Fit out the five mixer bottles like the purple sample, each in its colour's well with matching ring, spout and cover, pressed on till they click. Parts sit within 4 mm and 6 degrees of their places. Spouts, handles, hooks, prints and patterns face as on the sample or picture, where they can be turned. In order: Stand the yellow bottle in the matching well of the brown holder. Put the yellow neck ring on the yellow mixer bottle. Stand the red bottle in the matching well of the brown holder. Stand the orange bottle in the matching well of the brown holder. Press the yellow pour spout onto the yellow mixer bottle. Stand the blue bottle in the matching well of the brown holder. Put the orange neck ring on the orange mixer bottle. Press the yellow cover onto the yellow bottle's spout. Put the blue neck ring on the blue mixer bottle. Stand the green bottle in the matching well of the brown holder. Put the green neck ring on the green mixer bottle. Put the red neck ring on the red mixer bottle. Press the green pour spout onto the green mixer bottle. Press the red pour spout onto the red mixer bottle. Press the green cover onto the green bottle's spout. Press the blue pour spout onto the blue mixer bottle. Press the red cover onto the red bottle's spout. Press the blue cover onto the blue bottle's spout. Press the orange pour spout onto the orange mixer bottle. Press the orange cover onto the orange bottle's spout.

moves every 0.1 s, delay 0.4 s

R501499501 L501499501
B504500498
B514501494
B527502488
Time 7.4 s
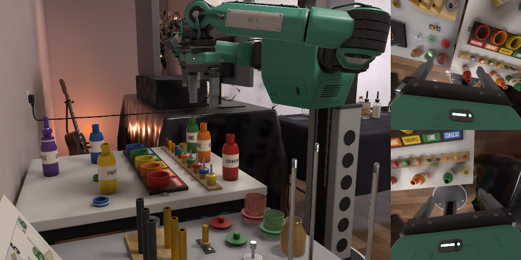C511 R495523605500600500458500591110e484480696 L505525477500600500457500590110e596482455

B538503484
B544503481
B545504481
B541503482
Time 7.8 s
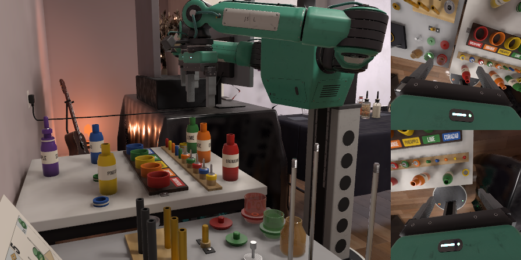C511 R494522605499600500458500591110e483480696 L504524477499600500457500590110e592482454

B532502486
B519501492
hold
R504498501
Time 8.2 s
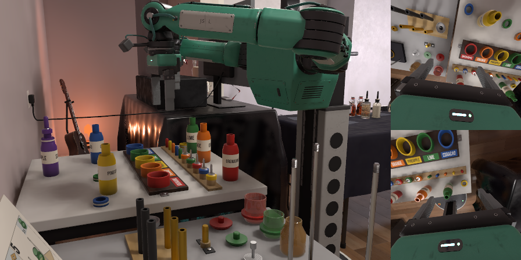C511 R475523602500600500464500593110e472480694 L477525474500600500463500593110e569482448

hold
hold
hold
hold
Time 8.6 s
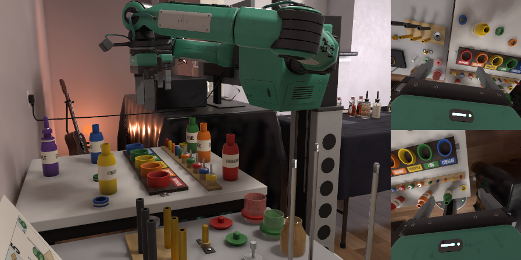C511 R469523602500600500466500594110e467480694 L469525474500600500464500593110e557482444

hold
hold
hold
hold
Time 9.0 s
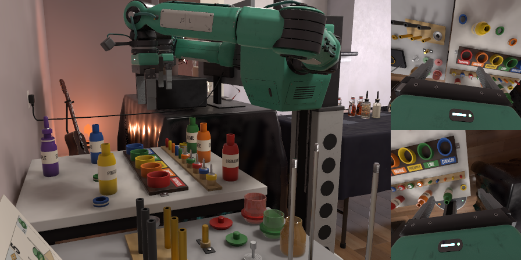C511 R469523602500600500465500594110e467480694 L469525474500600500465500594110e557482445

L496500502500502500460
L491502504500505500460
L483510508500509500460
L475519511500512500460
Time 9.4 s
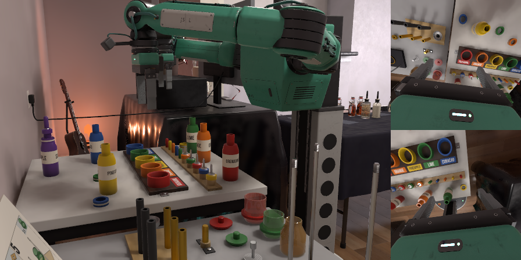C511 R470522602500600500465500594110e467480694 L469524474500600500465500593110e557482444

L470526514500515500476
L468528514500516500500
L467529514500516500500
L467528514500516501500
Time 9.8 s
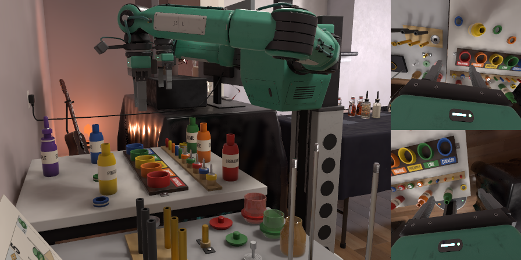C511 R470523602500600500466500594110e467480694 L464528476500600501473499596058e553483446

L469527514500516501500e469511525
L472523512500514501500e473509524
L479516509500511501500
L488510506500507501500
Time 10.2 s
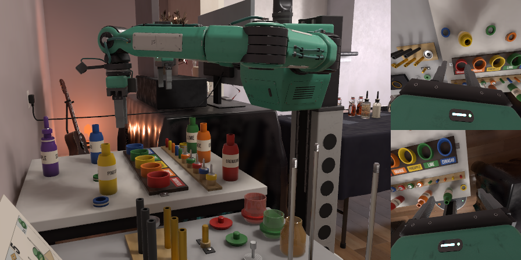C511 R469523602500600500465500594110e467480694 L450540481501600501496499600044e541488454

L495504503
hold
L501498500500500500500
hold
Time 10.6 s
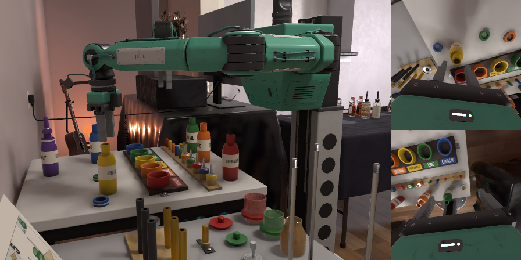C511 R469523603500600500465500594110e467480694 L439549486501600501515499599044e530492463

hold
hold
hold
L502498500
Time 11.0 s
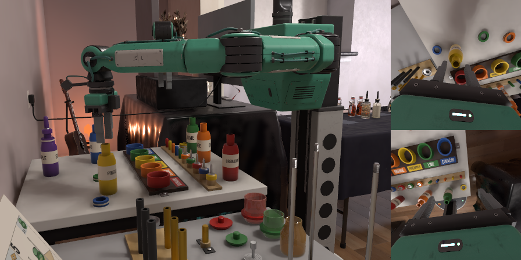C511 R469523603500600500465500594110e467480694 L438549486500600501516499599044e529493464

hold
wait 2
L502508501
L502518500499500500500
L502522500
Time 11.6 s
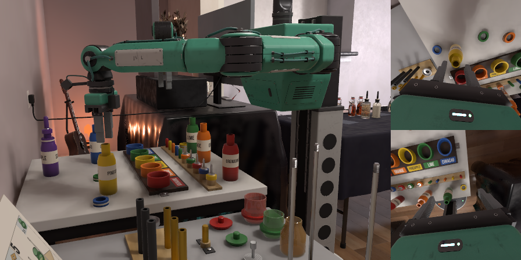C511 R469523603500600500466500594110e467480694 L438549486500600501516499599044e529493464

L501519500
L501511500
hold
hold
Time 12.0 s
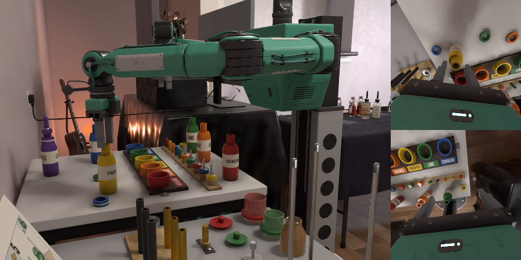C511 R469523603500600500465500594110e467480694 L438554486500600500516500599044e529495464

R501499500500500500460 L501499501500500500460
R501499500500500500460 L501499501500500500460
R501499500500500500460 L501499500500500500462
R502499500500500500471
hold
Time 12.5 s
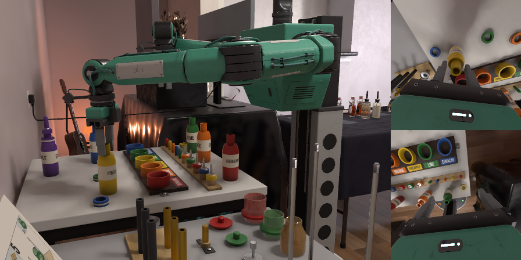C511 R469523603500600500465500594110e467480694 L438558486500600500516500599044e529497464

hold
R501500501 L502498501
R503503503 L502492501
R507509505 L502485504500498501500
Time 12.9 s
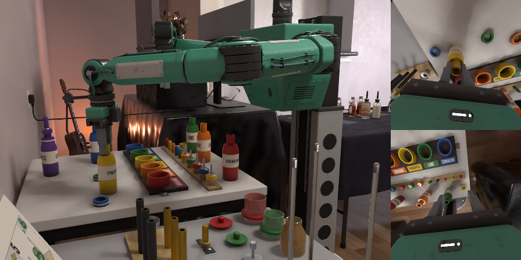C511 R469523603500600500466500594058e467480694 L438558486500600500516500599022e529497464

R511523509 L507478517500494501500e499487500
R514537512 L512474530500489500500e498486501
R516546514 L516475541500485500500e498489502
R516549514 L518481547500483500500
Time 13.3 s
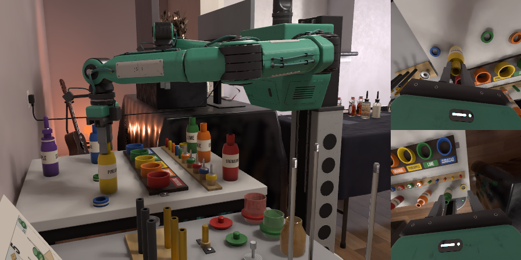C511 R470524603500600500466500594058e467481695 L438557486500600500516500599022e529497464

R516551514 L519487549500482500500
R516551513 L519490550501482499500
R516550513 L520492550501482499500
R515549513e507521509 L520495549500482500500e489496511
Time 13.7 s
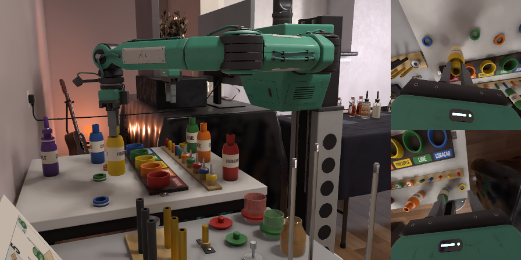C511 R475540608500600500466500594058e469487699 L443547500500600500498500600022e529492463

R515548512e507519508 L519497548500482500500
R514544510 L517499544500483500500
R510533508 L513501532500488500500
R506521505 L509502520501492500500
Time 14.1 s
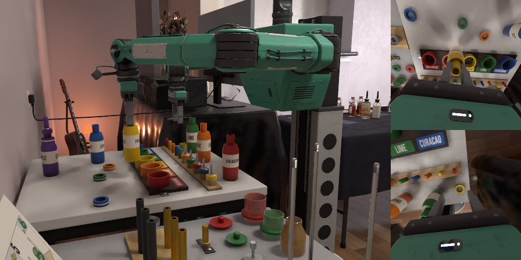C511 R481559613500600500466500594058e472498705 L449544518500600500476500597022e527491466

R503509501 L505501509501496500500
hold
R501499499500499500500
hold
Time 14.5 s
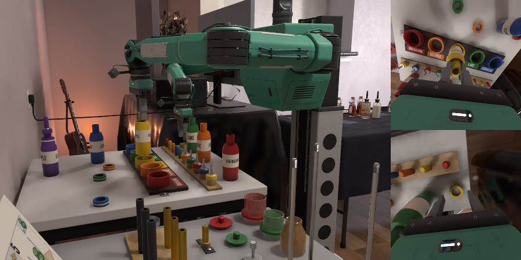C511 R486578618500600500466500594058e475506708 L456544538500600500453500588022e522489472

hold
hold
hold
R502498499
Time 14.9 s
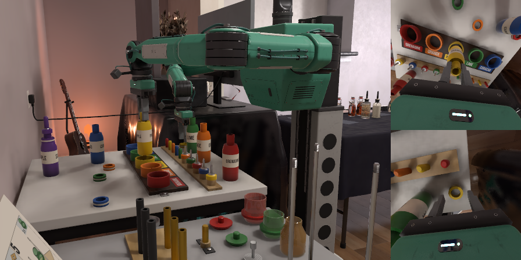C511 R486580618500600500465500594058e475507708 L456544539500600500451500587022e521490472

hold
L501499499
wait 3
R501506500 L501506499500498500500
R500513499500501501500 L501514499500497500500
R500516499 L501520500
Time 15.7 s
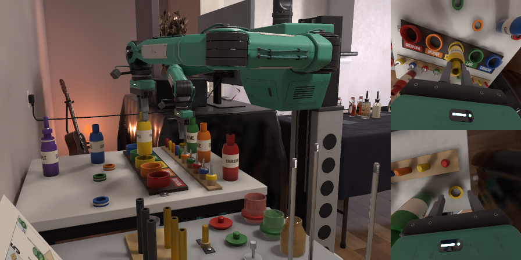C511 R486580618500600500465500594058e475507708 L456544539500600500451500587022e521490472

R501514500 L501521500
R502508500 L502518500
L502512500500500501500
L502506500
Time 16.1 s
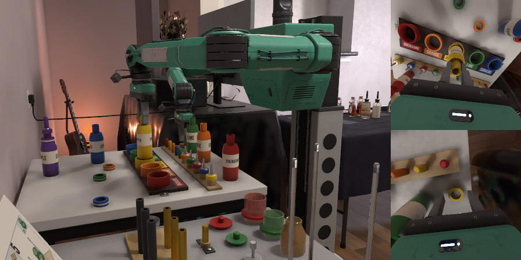C511 R486583618500600500465500594058e475508707 L456548539500600500449500586022e521491472

R501499500
hold
L501500499
R501499499500500500460 L501500499500500500521
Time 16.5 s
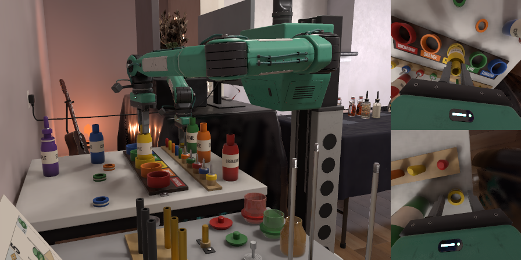C511 R486587618500600500466500594058e475510707 L456555539500600500449500586022e521496472

R501499499500500500460
R501499500500500500460
hold
hold
R501499499
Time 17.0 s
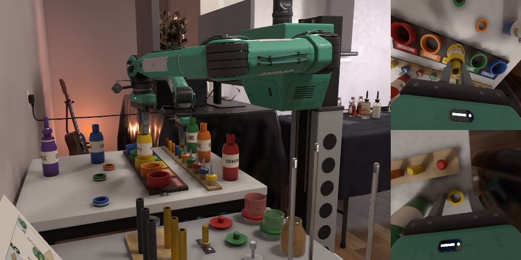C511 R486587618500600500466500594058e475510707 L456555539500600500449500586029e521496472

R501499499500500500460
R501499499500500500490
R500498500500500500490 L501499499
R500492500500500500490 L501494499
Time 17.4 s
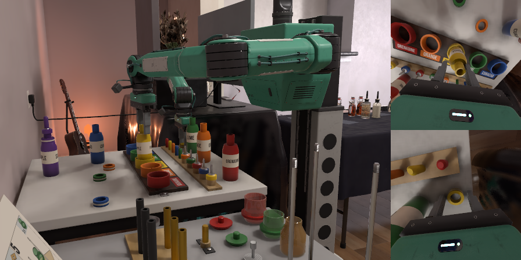C511 R486587618500600500466500594045e475510707 L456555539500600501449499586043e522496472

R500484499 L503485499500499500500
R500470497 L510473497500496500500e504485494
R500459494e497489499 L519467493500492500500e510481488
R496453486e489479489 L531474487500488500500
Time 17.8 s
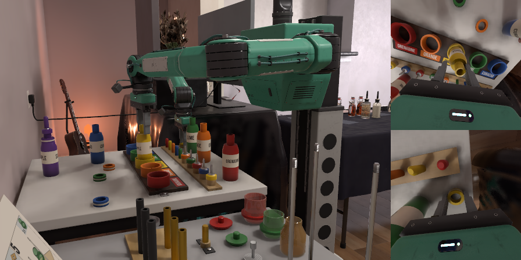C511 R486586618500600500466500594039e475510707 L456555539500600500449500586043e522496472

R493454478e483478480 L541488484500484500500
R489457469e479478470 L544498482500482500500
R487464463 L544503482500481499500
R485469459 L545505483500481499500
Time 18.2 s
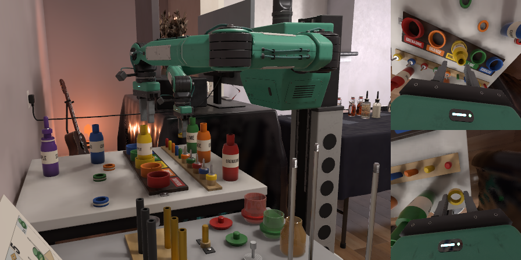C511 R485573616500600499466501594039e475506708 L461544537500600500442499582043e524490469

R484474456 L545505483500481500500e532501474
R483480454 L545506483500482500500e532500477
R482483452 L545506483500482499500
R482487452 L544506484500481499500
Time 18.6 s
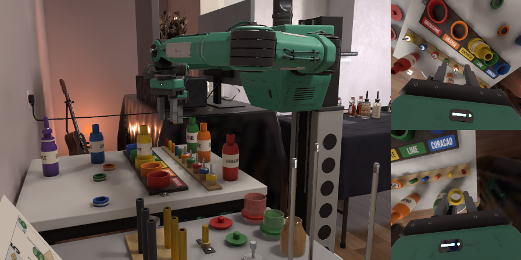C511 R480556603500600500465500594039e467497696 L479544530500600500423500564043e535490458

R482488452 L543504484500481500500
R482492452 L543504484500482500500
R482493452 L544503484500482499500
R481495451 L542502485500482499500
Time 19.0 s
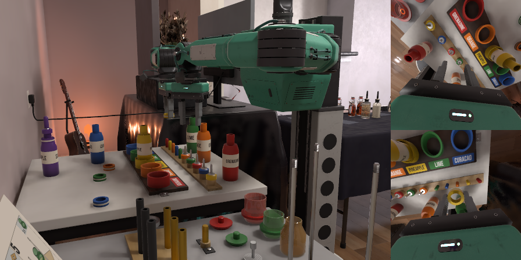C511 R473548583500600500465500594039e460493677 L498547523500600500409500541043e549490448

R481496452 L538501486500484499500
R482497454 L529500490500488500500
R483498458 L519500494500493500500
R487499469 L509500498500497500500
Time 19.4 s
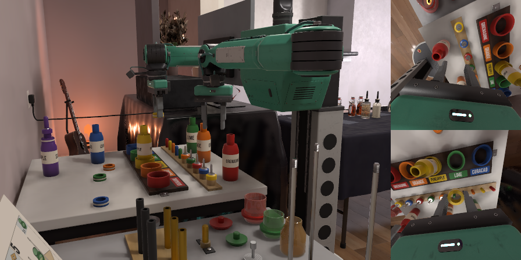C511 R465545563500600500465500594039e457491657 L516548516500600500401500515043e566492440

R492500481 L503499501500499499500
R496500493
L500499502
hold
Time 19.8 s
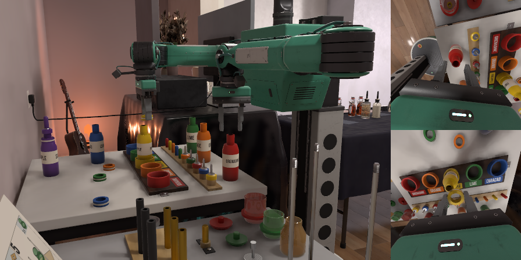C511 R458544543500600500465500594039e457491638 L526549512499600501400499499043e579493436

R501499501
hold
hold
R500499502 L500499502
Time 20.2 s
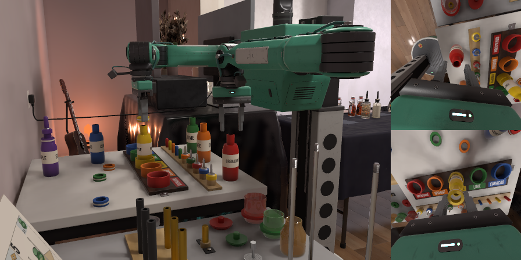C511 R456544540500600500466500594039e458491633 L526549512500600501400500499043e579493436

R500499503 L500499503
hold
hold
hold
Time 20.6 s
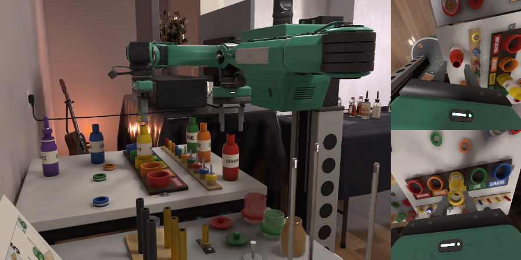C511 R456544540500600500465500594039e458491632 L527549512500600501400500499043e580493436

R501505501 L500509500
R501511502 L499519500500500501500e500505500
R501514502e500507499 L499522500e500501500
R500514501e500505499 L500518501e499507501
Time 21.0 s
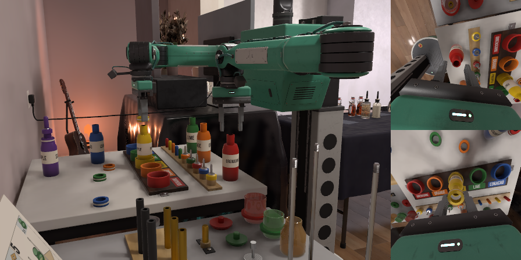C511 R456544540500600500465500594039e458491633 L526549513500600501400500499043e579493436

R501514501 L501510502e499510501
R501517501 L501504501e499506501
R501512501
R501509502 L500499501
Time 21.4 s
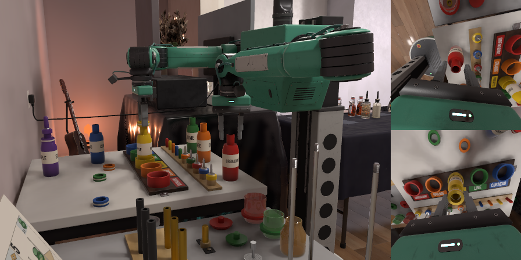C511 R456548540500600500465500594039e458493633 L526556512500600501400500499043e579494436

hold
R501501501
hold
hold
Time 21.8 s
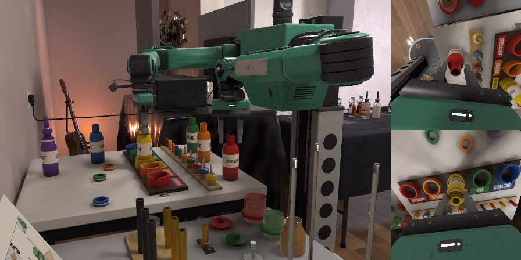C511 R456554540500600500465500594039e458496633 L526559512500600501400500499043e579496436

R500500501500500500513 L501499501499500500460
L501499501499500500460
L500499502500500500469
hold
R501497502 L501498501
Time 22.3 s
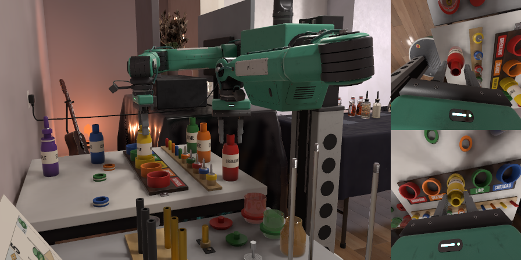C511 R456555540500600500465500594039e458496633 L526559512499600501400499499043e579496436

R501491502 L500492501
R502483502 L498483501500502500500
R509472505500501500500 L493470499500506500500
R519465509500502500500 L487461497500511500500
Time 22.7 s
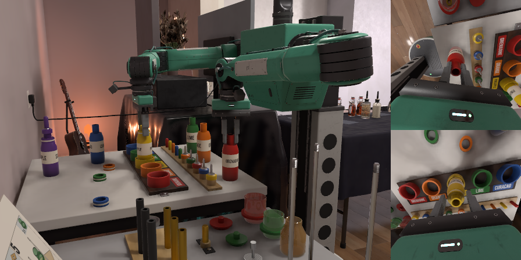C511 R456556540500600500465500594052e458496633 L526559512500600500400500499022e579496436

R534473516500503500500 L482460495500516500500
R546489522500504500500 L479466494499518500500
R551501523500505500500 L477473494499519500500
R552507523500506499500 L477479494500519500500
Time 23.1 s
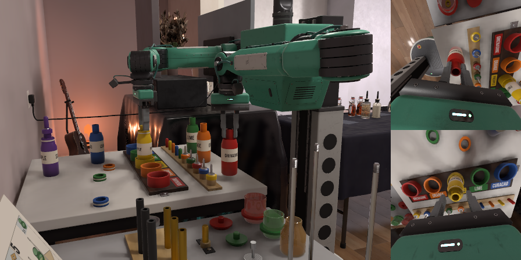C511 R457549541500600500466500594052e458493634 L524552512500600501400500503022e579494436

R553510523500505499500 L478484494500519500500e488493504
R553510524500505500500 L477488494500519501500e489492504
R551508523500505500500 L477491494499519501500e488495504
R547507521500505499500 L478494494499519500500
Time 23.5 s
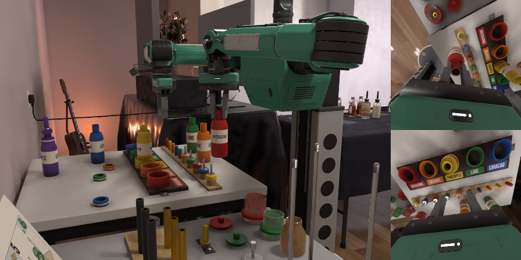C511 R474543548499600500471500596052e457490639 L516538509500600501404500527022e575488437

R535504516 L477496493500520500500
R523503511500502499500 L477499493500520500500
R511501506 L477501494500519501500
L478502494500519501500
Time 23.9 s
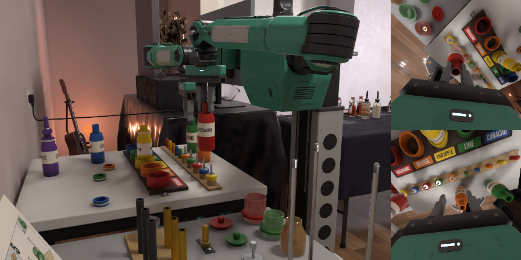C511 R496547558499600499478500598052e457492642 L506533506500600501415499553022e570485439

L478505494500519500500
L478506494499519500500
L477508494499519501500
L477509494500519501500
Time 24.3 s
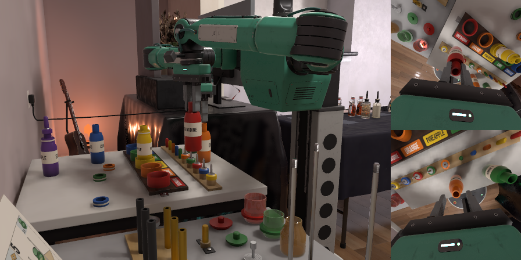C511 R506549563500600499482501598052e457493641 L496532502500600501434499575022e565486441

L478512494500519500500e488504505
L478512494500519500500
L479513494500519501500
L481513495500517501500
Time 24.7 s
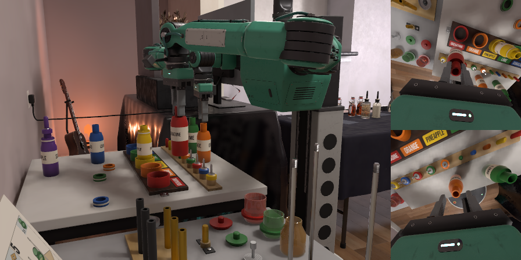C511 R506549563500600499482501598052e457493641 L487535499500600500457500590022e560488442

L486510496499513500500
L491506498499508500500
L496502500
hold
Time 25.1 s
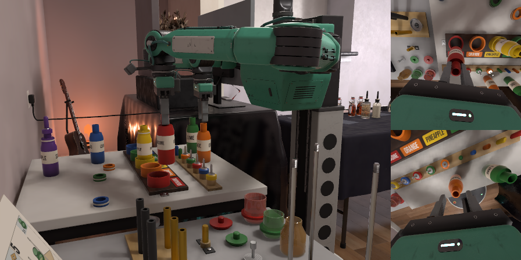C511 R506549563500600500482501598052e457493641 L477541496500600501483499599022e555490445

hold
hold
hold
R501509501 L500507501500499500500
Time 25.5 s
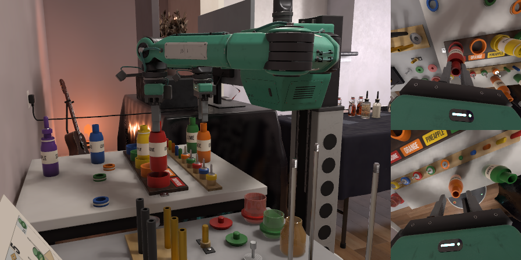C511 R506549563500600499482501598052e457493641 L473544494500600500497500600022e553492446

R501519501 L500515501500498500500
R501523501 L500521502
R500519501 L500520501
R501511501 L501517501
L501511501
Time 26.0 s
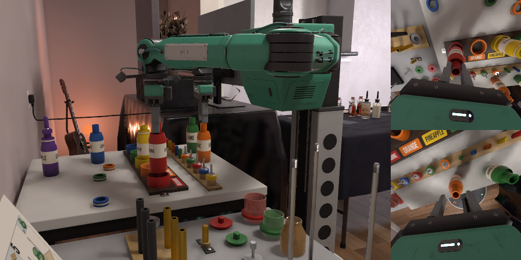C511 R506551563500600500482500598052e457494641 L472546494500600500496500600022e552492446

L501506501
hold
hold
hold
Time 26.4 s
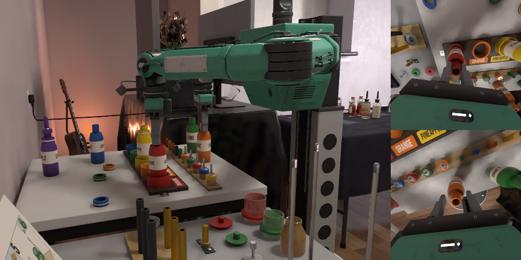C511 R506558562500600500482501598052e457499641 L472555494500600500495500600022e552496446

R500499501501500500460 L501500501500500500525
R500499501501500500460 Le498498501
R501499501500500500460
R501499501499500500474
hold
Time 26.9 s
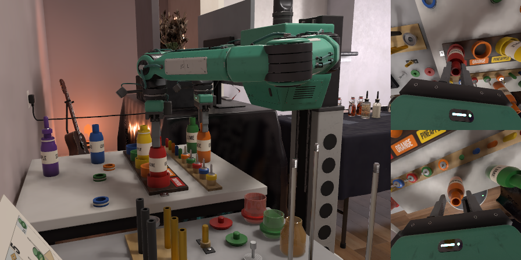C511 R506558563500600499482501598052e457499641 L472555494500600500495500600022e552497446

hold
R501495501 L500496501
R501488501 L500490501
R499476500 L504480502
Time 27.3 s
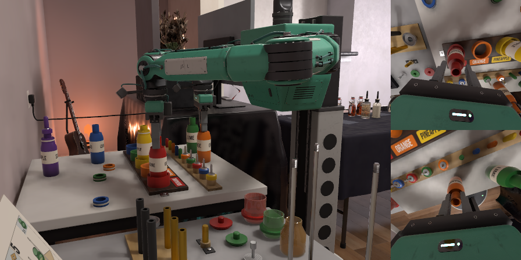C511 R506558562500600500482500598023e457499640 L472556494500600500495500600047e552497446

R497461499 L510469502500498500500
R491455491500499501500 L521473501500495500500
R480460479500497501500 L534490501500492500500
R470472467501496500500e502483485 L543509501500490500500e529502485
